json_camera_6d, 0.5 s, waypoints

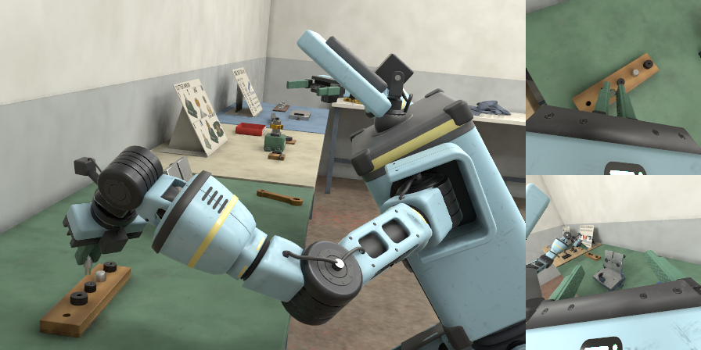R 116 -237 1654, -78 14 -61, -63 -26 73, 110. L -283 130 983, -47 60 64, 77 -7 63, 13. Base. Camera 473, 9 -97 -22
{"right": {"position": [0.116, -0.237, 1.654], "rotation": [0.054, -0.955, -0.293, -0.629, -0.261, 0.733], "gripper": 0.110}, "left": {"position": [-0.283, 0.130, 0.983], "rotation": [-0.428, -0.794, 0.432, 0.770, -0.070, 0.634], "gripper": 0.013}, "base": [0.000, 0.000, 0.000]}

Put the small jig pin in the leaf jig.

{"right": {"position": [0.116, -0.237, 1.655], "rotation": [0.054, -0.955, -0.293, -0.629, -0.261, 0.733], "gripper": 0.110}, "left": {"position": [-0.215, 0.070, 1.153], "rotation": [-0.585, -0.773, 0.247, 0.537, -0.141, 0.832], "gripper": 0.000}, "base": [0.000, 0.000, 0.000]}
